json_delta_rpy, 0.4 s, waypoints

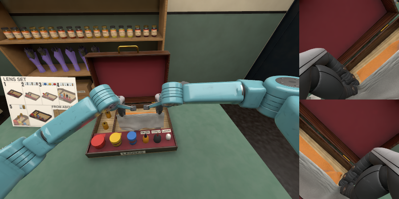R 513 -88 164, 0 1 -100, 100 0 0, 0, tips 14 41 122, 22 50 125, 8 52 127. L 513 95 163, 0 0 -100, -100 0 0, 0, tips 13 -43 123, 22 -51 126, 4 -55 123. Base. Head -5 42. Camera 131 -7 595, 74 -6 -67, -9 -100 0

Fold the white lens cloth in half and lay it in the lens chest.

{"right": {"position": {"x": 29.0, "y": -0.4, "z": -18.0}, "rotation": {"roll": 0.0, "pitch": -0.1, "yaw": 0.0}, "thumb": {"thumb_x": 3.6, "thumb_y": 23.9, "thumb_z": -11.4}, "index": {"index_x": -3.6, "index_y": -18.7, "index_z": -9.5}, "middle": {"middle_x": -3.2, "middle_y": -12.7, "middle_z": -6.9}}, "left": {"position": {"x": 28.8, "y": -0.6, "z": -19.0}, "rotation": {"roll": 0.0, "pitch": 0.0, "yaw": -0.1}, "thumb": {"thumb_x": 4.9, "thumb_y": -26.7, "thumb_z": -13.0}, "index": {"index_x": -4.2, "index_y": 22.7, "index_z": -10.8}, "middle": {"middle_x": 0.2, "middle_y": 4.4, "middle_z": -2.2}}, "head": {"pan": 0.1, "tilt": 0.0}}
